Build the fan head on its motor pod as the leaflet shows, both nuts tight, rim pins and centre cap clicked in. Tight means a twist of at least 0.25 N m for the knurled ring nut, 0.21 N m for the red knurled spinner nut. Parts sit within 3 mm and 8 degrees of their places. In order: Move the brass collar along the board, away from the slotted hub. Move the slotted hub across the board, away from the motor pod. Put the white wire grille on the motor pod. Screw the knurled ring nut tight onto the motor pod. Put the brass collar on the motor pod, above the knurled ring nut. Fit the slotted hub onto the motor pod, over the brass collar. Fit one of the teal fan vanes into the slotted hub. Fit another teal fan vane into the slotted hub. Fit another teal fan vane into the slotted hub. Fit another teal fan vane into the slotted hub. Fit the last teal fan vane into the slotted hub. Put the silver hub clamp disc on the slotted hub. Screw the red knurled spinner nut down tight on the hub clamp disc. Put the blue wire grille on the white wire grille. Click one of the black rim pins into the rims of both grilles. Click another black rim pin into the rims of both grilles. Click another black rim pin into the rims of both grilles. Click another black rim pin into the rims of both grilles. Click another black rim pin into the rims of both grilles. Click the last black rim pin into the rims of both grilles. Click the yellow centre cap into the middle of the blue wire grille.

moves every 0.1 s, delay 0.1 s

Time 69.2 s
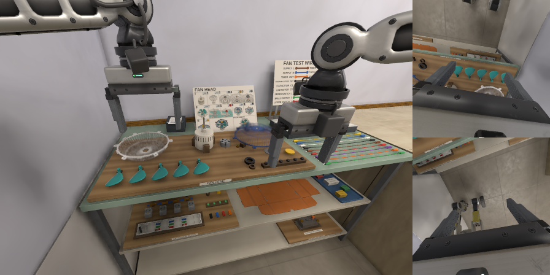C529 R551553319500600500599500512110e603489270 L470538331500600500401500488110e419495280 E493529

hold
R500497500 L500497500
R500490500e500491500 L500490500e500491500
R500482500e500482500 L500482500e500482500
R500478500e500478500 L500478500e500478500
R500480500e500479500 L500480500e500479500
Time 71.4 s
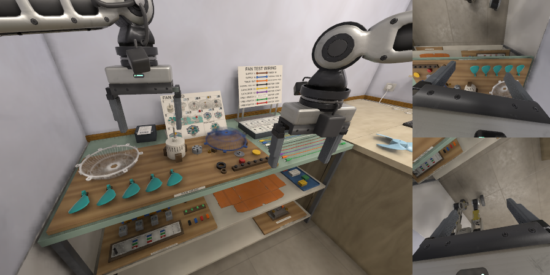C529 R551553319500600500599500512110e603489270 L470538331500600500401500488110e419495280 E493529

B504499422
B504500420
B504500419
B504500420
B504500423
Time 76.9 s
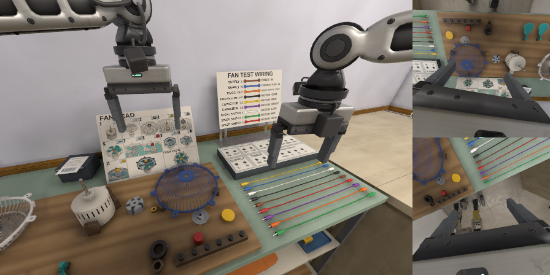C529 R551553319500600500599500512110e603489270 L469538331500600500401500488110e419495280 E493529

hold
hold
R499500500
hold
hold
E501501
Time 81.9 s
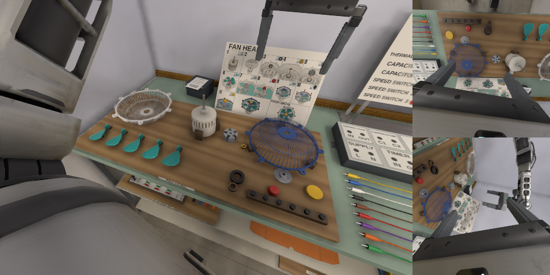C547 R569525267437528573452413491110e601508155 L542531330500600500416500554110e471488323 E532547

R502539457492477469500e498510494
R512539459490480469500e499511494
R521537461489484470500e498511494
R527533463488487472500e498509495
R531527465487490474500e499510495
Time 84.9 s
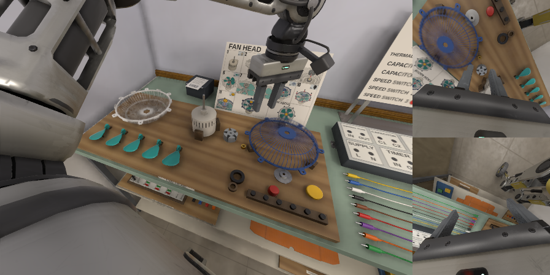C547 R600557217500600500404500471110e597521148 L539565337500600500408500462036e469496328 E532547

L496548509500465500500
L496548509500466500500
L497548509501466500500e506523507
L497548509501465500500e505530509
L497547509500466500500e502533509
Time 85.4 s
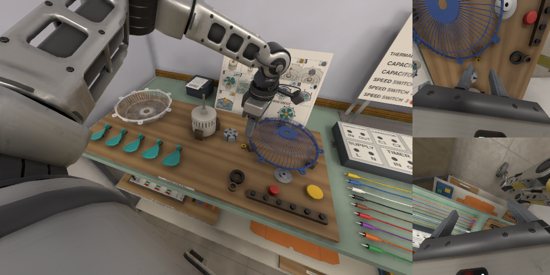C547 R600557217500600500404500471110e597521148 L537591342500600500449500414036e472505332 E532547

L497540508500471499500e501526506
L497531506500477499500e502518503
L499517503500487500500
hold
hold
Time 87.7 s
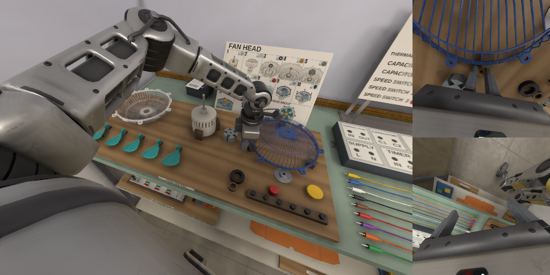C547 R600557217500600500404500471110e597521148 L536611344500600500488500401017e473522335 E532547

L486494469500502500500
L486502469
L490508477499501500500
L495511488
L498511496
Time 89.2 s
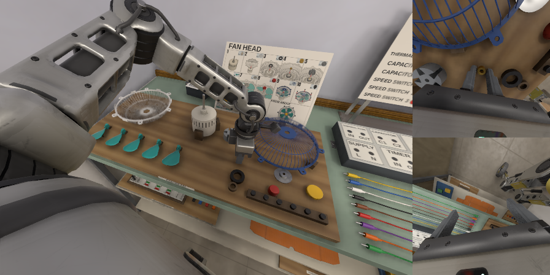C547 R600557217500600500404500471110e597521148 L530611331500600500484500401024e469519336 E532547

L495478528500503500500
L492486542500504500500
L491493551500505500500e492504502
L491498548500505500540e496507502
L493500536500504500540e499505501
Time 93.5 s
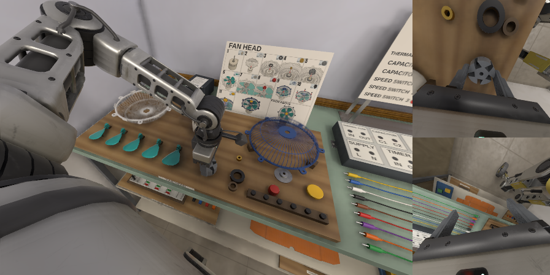C547 R600557217500600500404500471110e597521148 L502609320500600500464500407054e440520336 E532547

hold
hold
L500500500500500500510
L500500500500500500507
L500498500
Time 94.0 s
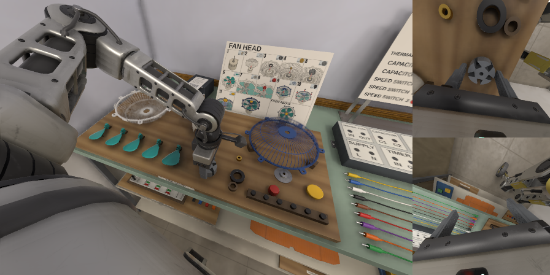C547 R600557217500600500404500471110e597521148 L502610320500600500463500407062e441521336 E532547

L500488500
L497478502501499500500
L484478514504494501500
L469485526507488503500e464501490
L458491534509485503500e455507485
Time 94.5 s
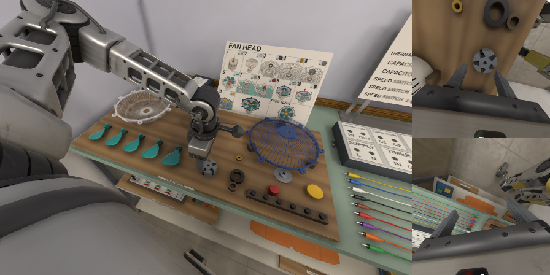C547 R600557217500600500404500471110e597521148 L498603324499600504469504405061e435518334 E532547

L454493537510483503460e453513481
L454493538511483502460
L453494539512483502460
L452494539512483502489
L452493539512482501500
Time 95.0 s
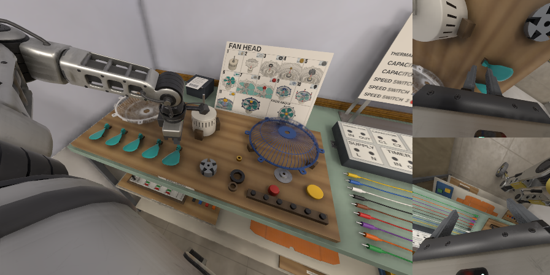C547 R600557217500600500404500471110e597521148 L473599344491597522499522402021e412524324 E532547

L453493539513483500500
L454493539513484499500
L455494537513484499500
L458497535512486499500
L470505527508491499500
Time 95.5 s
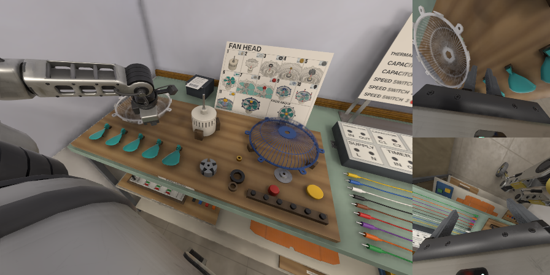C547 R600557217500600500404500471110e597521148 L449596365483590539528542414020e397529310 E532547

L484511518504495499500
L494509509502498500500
hold
hold
hold
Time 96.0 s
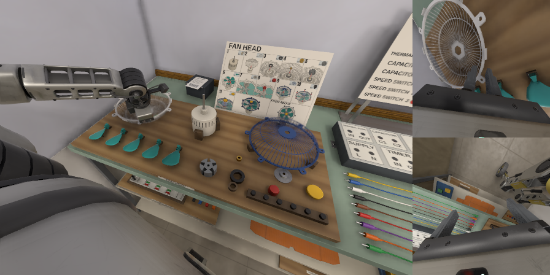C547 R600557217500600500404500471110e597521148 L442599372481588543534547419020e395531308 E532547

hold
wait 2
L499509503
L498517507500500499500
L497519509
L497515507
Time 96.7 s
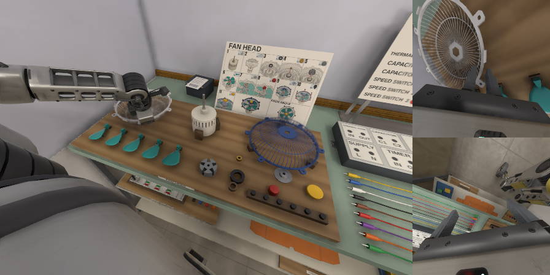C547 R600557217500600500404500471110e597521148 L442603373482588543535547419020e396531309 E532547

L498509504
hold
hold
L500500500500501500480
hold
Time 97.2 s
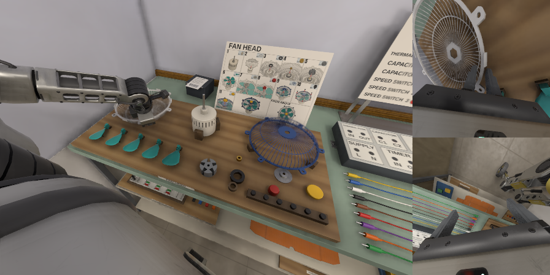C547 R600557217500600500404500471110e597521148 L441607375482588543535547419019e398531311 E532547

L500500500500500500500
hold
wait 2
L501487500
L503474499
L509465496
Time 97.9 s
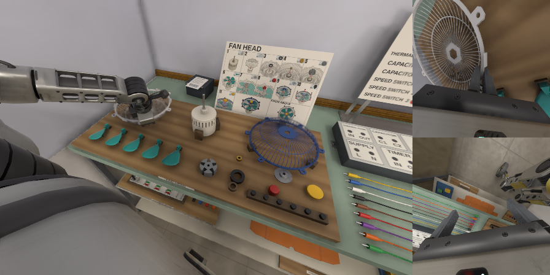C547 R600557217500600500404500471110e597521148 L441605375482589542534546418007e397530310 E532547

L517461492
L526458489502500501500
L533456486
L536456485e515485516
L536456485e517483518
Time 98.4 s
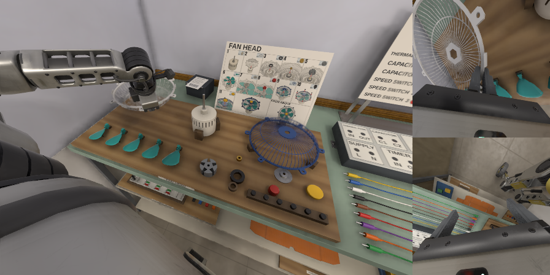C547 R600557217500600500404500471110e597521148 L452584370482588543535547419007e398528312 E532547

L536456485502500501500e520480519
L537457484e525478520
L540461483502501501500e529475520
L542468482
L544477481
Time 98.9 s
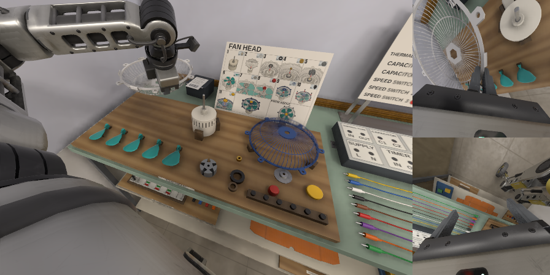C547 R600557217500600500404500471110e597521148 L471562361481588544534548419007e411517322 E532547

L545486480501500500500
L546494479
L547497480
L547500480e550483509
L544504481e547479503
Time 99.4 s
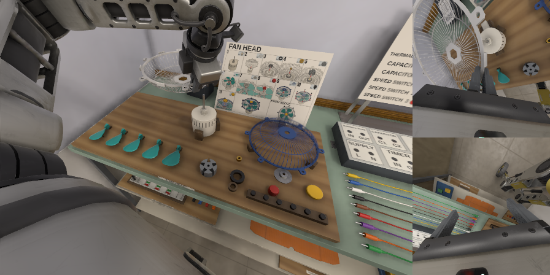C547 R600557217500600500404500471110e597521148 L495555350481587545534549419007e434508331 E532547

L531515486e535489502
L516526492e521504504
L505534497501500500500e511512505
L501535500
L501532500
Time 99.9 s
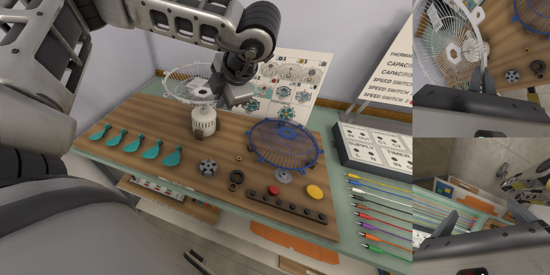C547 R600557217500600500404500471110e597521148 L509566344481587545534549420007e450505333 E532547

L500527500
L499516500
hold
L500499500
hold
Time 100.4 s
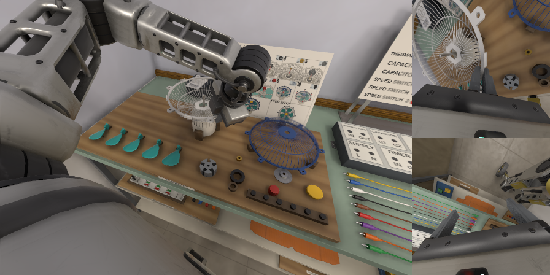C547 R600557217500600500404500471110e597521148 L509577344481587545534549420007e452511335 E532547

hold
L500499500502500501500
hold
hold
hold
L500503500499501499500
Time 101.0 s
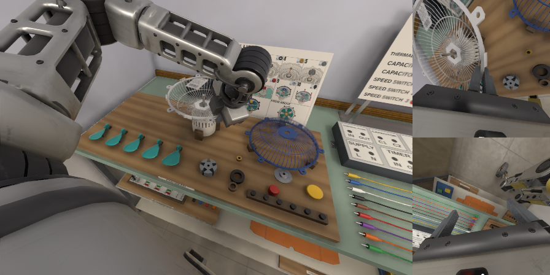C547 R600557217500600500404500471110e597521148 L509577344481587546534550420007e452511335 E532547

L500507501497501499500
L499510501
L500511500500500500500
L500510499
L500509500
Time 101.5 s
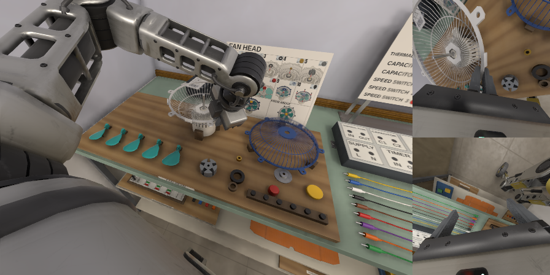C547 R600557217500600500404500471110e597521148 L510582344483589543534546418007e451513336 E532547

L500505501
hold
L500500500
L499500500
hold
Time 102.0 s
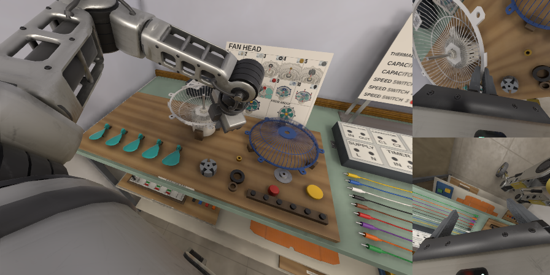C547 R600557217500600500404500471110e597521148 L509584344483589543534546418007e452514336 E532547

L500500499500500500500
hold
L501501500
hold
hold
hold
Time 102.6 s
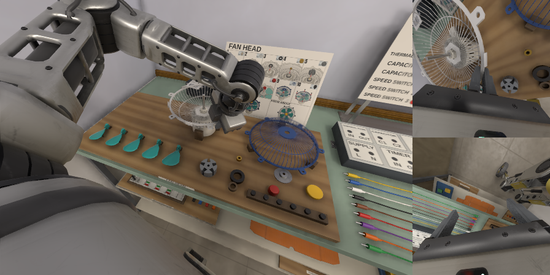C547 R600557217500600500404500471110e597521148 L510584344482589543534547418006e452514336 E532547

L500493500
L500485500
L499481501
L499483500
L500490500501500501500
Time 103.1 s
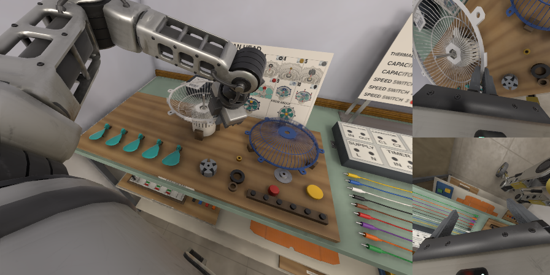C547 R600557217500600500404500471110e597521148 L509579344483589542534546418007e450513336 E532547

L500496500
hold
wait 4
L501503500
L502507500
L501510500
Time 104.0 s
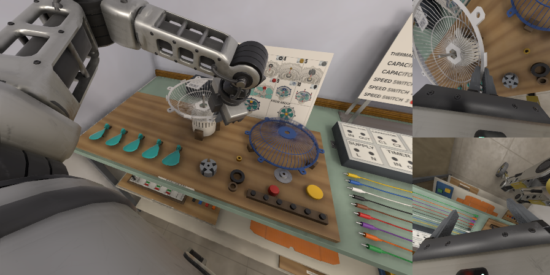C547 R600557217500600500404500471110e597521148 L509578344483589542534546418007e450512335 E532547

L500511499e503502501
L500511499e503502501
L500509500501500500500e502503501
L501505501e500502501
L500502501
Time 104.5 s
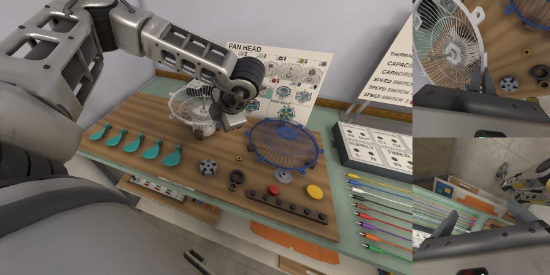C547 R600557217500600500404500471110e597521148 L510584344483589542534546418007e452514336 E532547

hold
L498500500
L499500499
L500500499
L501500499
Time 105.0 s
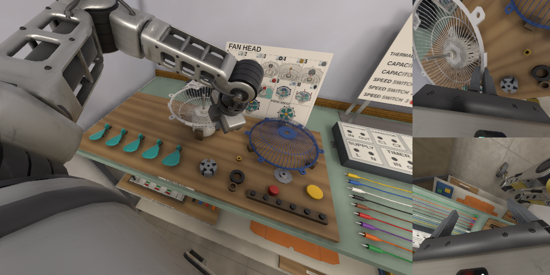C547 R600557217500600500404500471110e597521148 L510584344483589542534546418007e452514336 E532547

L502500500
hold
L500500500
hold
hold
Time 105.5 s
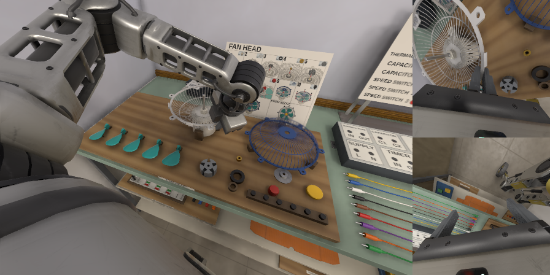C547 R600557217500600500404500471110e597521148 L510585344483589543534546418007e452515336 E532547

L500500501499500500510
L500500501499500500507
hold
hold
L501494496
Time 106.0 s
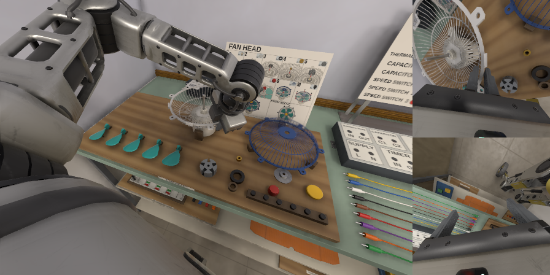C547 R600557217500600500404500471110e597521148 L510585344483589542534545418014e452515336 E532547

L503483491
L508479482498495496500
L514486472493486490500
L518495466490479487500
L519503465488475486500e508504501
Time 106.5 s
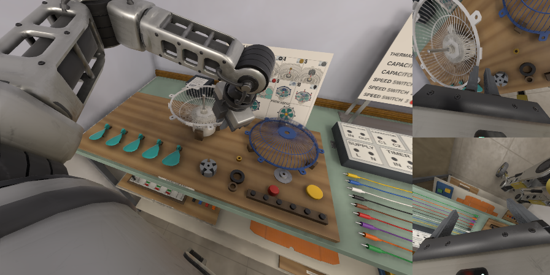C547 R600557217500600500404500471110e597521148 L513578337485592537544539419014e453512336 E532547

L519510465486473487540e507507502
L519514466485473488540
L517521469486475490536
L514531473488479492500
L510538481492485495500
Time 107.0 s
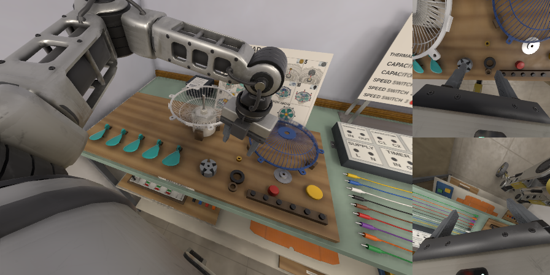C547 R600558217500600500404500471110e597521148 L523584318496600508583508445064e458518337 E532547

L505542491496492498500
L502540498
L500534500
L500523500
L499510500
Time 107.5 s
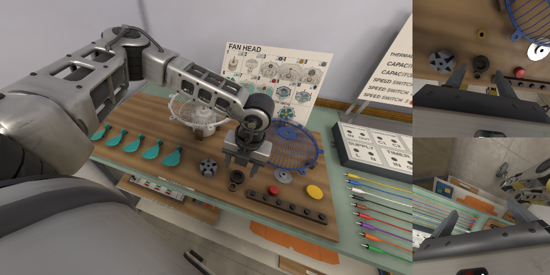C547 R600558217500600500404500471110e597521148 L526604313500600500590500457064e461530337 E532547

L500502500
hold
hold
hold
L500506500499500500500
L500513499
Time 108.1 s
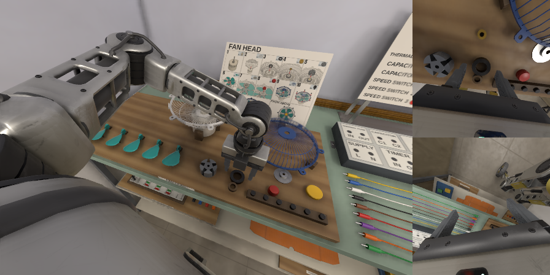C547 R600558217500600500404500471110e597521148 L526607313500600500590500457064e461531337 E532547

L500516499
L500514499e502504500
L500508500
hold
hold
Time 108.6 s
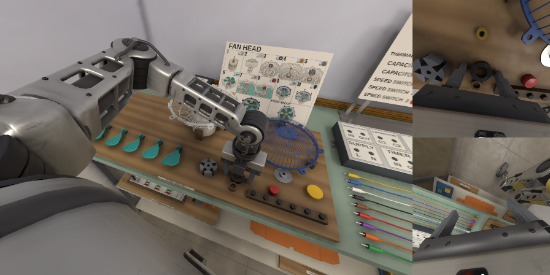C547 R600557217500600500404500471110e597521148 L526613313500600500590500457064e462534337 E532547

L500500500500500500460
L500500500500500500460
L500500500500500500460
L500500500500500500490
L500500500500500500490
L500500500500500500490
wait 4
L500487500
L500474500
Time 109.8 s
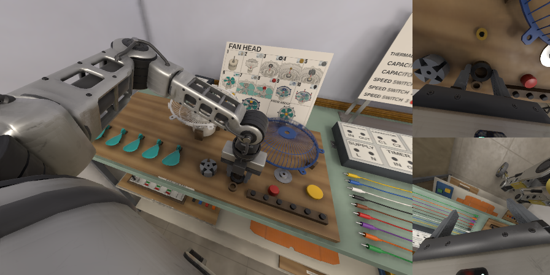C547 R600557217500600500404500471110e597521148 L526613313500600500590500457045e462534337 E532547

L500464500
L500460500
L498457503500498500500
L496458507500496500500
L493461515500492500500e486479498
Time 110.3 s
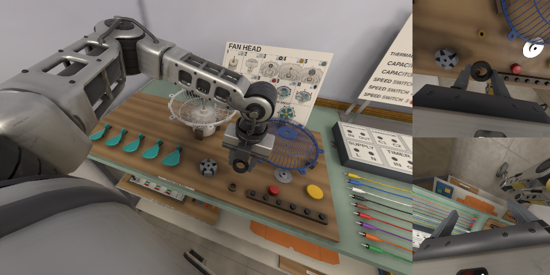C547 R600557217500600500404500471110e597521148 L525594313500600500591500458045e459525337 E532547

L489464523500487501500e480481498
L483469535499480501500e473486497
L478475545499474500500
L476481551500471500500
L475484552501470500500
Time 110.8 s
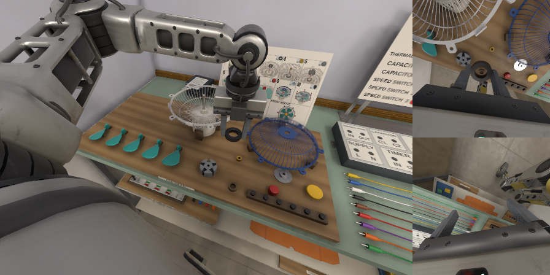C547 R600557217500600500404500471110e597521148 L518576329500600499599499487045e446517336 E532547

L475485552501469501500
L475485552500469501500
L475485553500470500500
L475487550501471500500
L480499540501477501500
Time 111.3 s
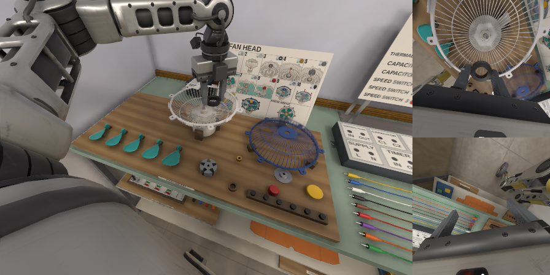C547 R600557217500600500404500471110e597521148 L505568357501600499591500542045e436516334 E532547

L487514527500485501500
L495528513500492500500e499508501
L499535504e499508501
L500534500501500500500e499509501
L500527500e499511501
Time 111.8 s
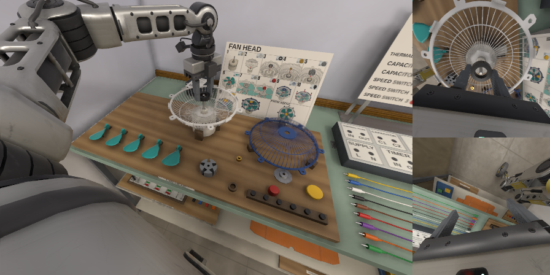C547 R600557217500600500404500471110e597521148 L499577369500600499577500564045e436519334 E532547

L500515500e500507501
hold
hold
hold
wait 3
L500503499
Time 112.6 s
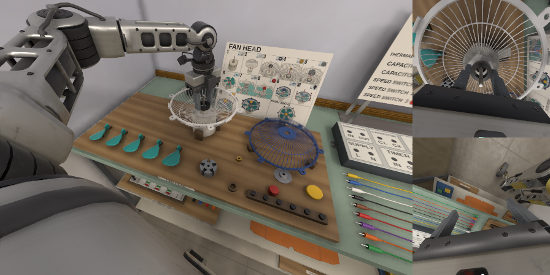C547 R600557217500600500404500471110e597521148 L499584369500600500577500564045e436522335 E532547

L501506499
L500508499
L500507500
L500507500
L500507500500503500500
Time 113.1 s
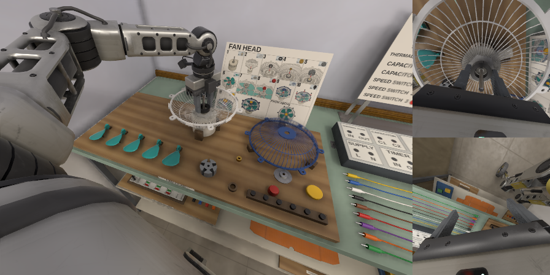C547 R600557217500600500404500471110e597521148 L499587369500600500577500564045e436523335 E532547

L500506500500516500500
L500504500500532500500
L500503500500545500500
L500503500500552500500
L501503500500556500500
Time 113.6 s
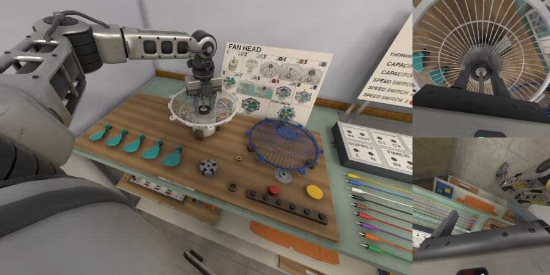C547 R600558217500600500404500471110e597521148 L499589369500600500598500518045e436524335 E532547

L501503500500557500500e501499500
L501503500500557500500
L501502500500557500500
L501502500500557500500
L501502500500556500500
